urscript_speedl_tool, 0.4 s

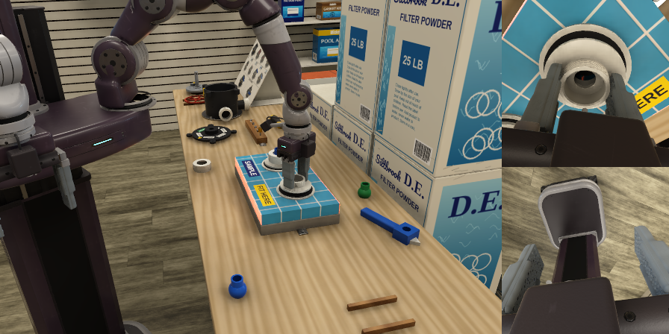R -337 318 511, 0 100 0, -71 0 -70, 94. L 102 486 910, 0 100 0, -71 0 -71, 46. Base. Camera 1399, -1 44 90, 100 3 0

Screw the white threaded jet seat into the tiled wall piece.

speedl(in_tool([0.000, 0.000, 0.000, 0.00, 0.00, 0.00]), a=5) # right
rq_move(0) # right
speedl(in_tool([0.000, 0.001, 0.001, -0.01, -0.01, 2.07]), a=5) # left
rq_move(157) # left
set_base([0.000, 0.000, 0.000])
